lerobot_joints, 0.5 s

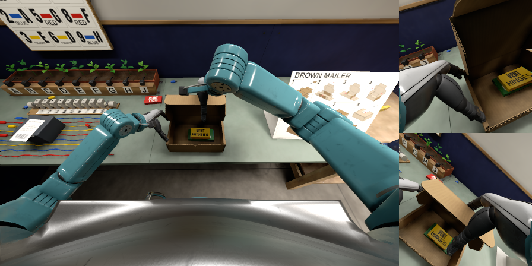R joints 63 17 -62 115 35 -103 71, 435 -9 218, -3 10 -99, 100 9 -2, 96, tips 15 -12 123, 21 107 124, 4 106 125. L joints 15 35 -28 120 31 -67 53, 433 143 83, 0 -44 -90, -100 -4 2, 96, tips 17 14 122, 23 -105 125, 4 -107 126. Torso joints 472. Base. Head 0 57. Camera 94 0 566, 54 0 -84, 0 -100 0
{"right_j1.pos": 63.1, "right_j2.pos": 16.6, "right_j3.pos": -61.7, "right_j4.pos": 115.1, "right_j5.pos": 35.2, "right_j6.pos": -102.8, "right_j7.pos": 70.7, "right_grip.pos": 100, "right_thumb_x.pos": 14.7, "right_thumb_y.pos": -11.8, "right_thumb_z.pos": 122.8, "right_index_x.pos": 21.3, "right_index_y.pos": 106.8, "right_index_z.pos": 123.8, "right_middle_x.pos": 4.1, "right_middle_y.pos": 106.0, "right_middle_z.pos": 125.3, "left_j1.pos": 15.0, "left_j2.pos": 35.1, "left_j3.pos": -28.3, "left_j4.pos": 119.5, "left_j5.pos": 30.6, "left_j6.pos": -67.1, "left_j7.pos": 52.8, "left_grip.pos": 100, "left_thumb_x.pos": 16.7, "left_thumb_y.pos": 13.6, "left_thumb_z.pos": 122.3, "left_index_x.pos": 23.0, "left_index_y.pos": -105.0, "left_index_z.pos": 124.5, "left_middle_x.pos": 3.7, "left_middle_y.pos": -106.7, "left_middle_z.pos": 125.7, "t1.pos": 472.2, "forward.pos": 0.0, "left.pos": 0.0, "turn_left.pos": 0.0, "pan.pos": 0.0, "tilt.pos": 57.2}

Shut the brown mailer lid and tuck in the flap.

{"right_j1.pos": 63.2, "right_j2.pos": 19.6, "right_j3.pos": -70.2, "right_j4.pos": 122.8, "right_j5.pos": 39.8, "right_j6.pos": -102.9, "right_j7.pos": 82.5, "right_grip.pos": 100, "right_thumb_x.pos": 14.8, "right_thumb_y.pos": -11.8, "right_thumb_z.pos": 122.9, "right_index_x.pos": 21.2, "right_index_y.pos": 106.0, "right_index_z.pos": 124.3, "right_middle_x.pos": 4.2, "right_middle_y.pos": 106.1, "right_middle_z.pos": 125.3, "left_j1.pos": 15.0, "left_j2.pos": 34.9, "left_j3.pos": -28.7, "left_j4.pos": 118.7, "left_j5.pos": 30.4, "left_j6.pos": -67.3, "left_j7.pos": 52.7, "left_grip.pos": 100, "left_thumb_x.pos": 13.2, "left_thumb_y.pos": 10.5, "left_thumb_z.pos": 122.6, "left_index_x.pos": 18.9, "left_index_y.pos": -105.6, "left_index_z.pos": 124.3, "left_middle_x.pos": 3.8, "left_middle_y.pos": -107.1, "left_middle_z.pos": 125.5, "t1.pos": 471.7, "forward.pos": 0.0, "left.pos": 0.1, "turn_left.pos": 0.0, "pan.pos": 0.0, "tilt.pos": 57.2}
